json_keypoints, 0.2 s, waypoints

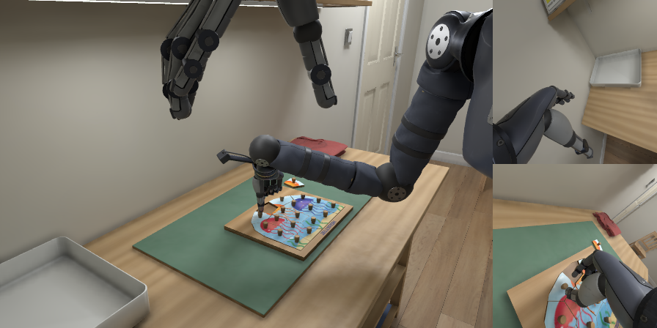R 406 -459 62, 0 0 -100, -25 -97 0, 12, tips 15 28 124, 15 66 125, 6 44 72, -10 41 65, -21 39 59. L 507 138 483, 0 0 -100, -100 0 0, 96, tips 15 12 123, 21 -106 124, 4 -106 125, -13 -107 122, -28 -104 102. Base. Camera 549 435 543, -10 -92 -37, -99 12 -1
{"right": {"points": [406.4, -458.4, 181.9, 410.4, -443.2, 61.8, 402.5, -474.4, 61.9], "thumb": [15.3, 27.9, 124.3], "index": [15.4, 66.1, 125.3], "middle": [6.3, 44.1, 71.9], "ring": [-10.4, 40.9, 65.1], "little": [-21.4, 39.0, 59.5]}, "left": {"points": [507.5, 138.1, 602.7, 449.3, 138.1, 482.8, 565.3, 138.1, 482.7], "thumb": [15.1, 12.0, 123.1], "index": [21.1, -105.7, 124.2], "middle": [4.0, -106.2, 125.3], "ring": [-12.5, -106.9, 121.6], "little": [-28.1, -104.4, 102.2]}, "base": [0.0, 0.0, 0.000]}

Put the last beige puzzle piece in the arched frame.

{"right": {"points": [388.1, -485.6, 190.8, 391.7, -470.0, 70.8, 384.6, -502.0, 70.9], "thumb": [15.5, 27.7, 124.4], "index": [15.1, 66.0, 125.1], "middle": [6.1, 44.1, 73.7], "ring": [-10.2, 39.9, 65.8], "little": [-20.7, 39.0, 60.0]}, "left": {"points": [507.0, 137.6, 603.0, 448.9, 137.6, 483.0, 564.9, 137.7, 482.9]}, "base": [0.1, -0.2, 0.000]}
